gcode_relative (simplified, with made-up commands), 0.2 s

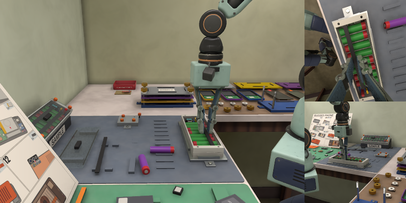R 288 122 873, 0 0 -100, 76 66 0, 12. Base. Camera -9 705 1146, 62 -72 -30, -76 -65 0

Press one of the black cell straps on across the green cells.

G91 G1 X0.0 Y0.0 Z0.0 A0.0 B0.0 C0.0 S24.0
